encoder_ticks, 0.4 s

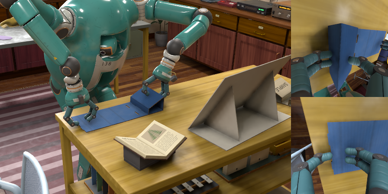R joints -7 131 -4 127 110 -30 -44, 347 -358 9, 3 15 -99, 25 96 16, 28, tips 0 -25 132, 12 20 131, -12 20 130. L joints 104 48 -84 107 -83 49 -28, 424 -55 34, -12 -50 -86, -22 -83 51, 35, tips 0 28 127, 12 -24 130, -12 -24 130. Torso joints 386. Base. Camera 1357 -1133 687, -61 68 -41, 74 67 1
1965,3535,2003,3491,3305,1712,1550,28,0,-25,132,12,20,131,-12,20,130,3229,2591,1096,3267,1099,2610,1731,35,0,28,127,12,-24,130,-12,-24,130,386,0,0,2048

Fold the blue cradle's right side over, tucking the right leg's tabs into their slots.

2100,3537,1943,3514,3367,1652,1524,14,0,-17,129,12,20,130,-12,19,130,3227,2586,1090,3260,1094,2611,1732,19,0,23,128,12,-22,129,-12,-22,130,385,0,0,2048
